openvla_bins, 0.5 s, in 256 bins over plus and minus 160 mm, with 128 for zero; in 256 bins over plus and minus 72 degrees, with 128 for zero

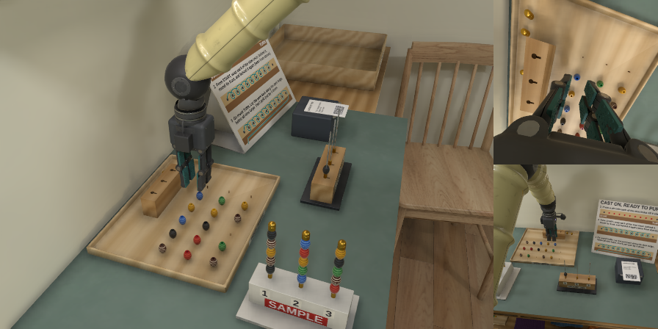R -112 26 954, 0 82 57, 94 19 -28, 26. Base. Camera 1443, 0 -82 -57

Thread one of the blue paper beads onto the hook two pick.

128 151 144 128 128 128 59 128 128 128
